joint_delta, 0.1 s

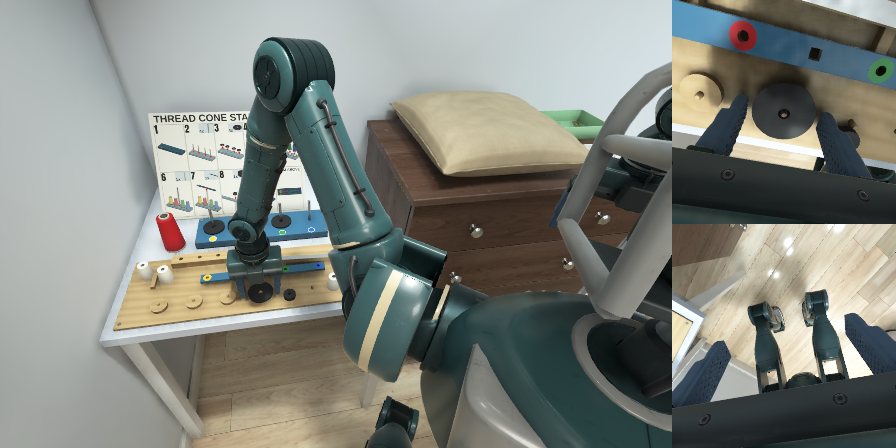R joints 123 19 -87 100 -57 98 -97, 352 -21 1063, 0 0 -100, 0 -100 0, 110. L joints 159 36 108 125 34 18 -68, 120 532 788, 0 0 -100, 64 -76 0, 66. Torso joints 282. Base. Camera -216 168 1417, 66 35 -66, 50 -87 4

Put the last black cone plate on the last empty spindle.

L500500500500500500500486 B500500500
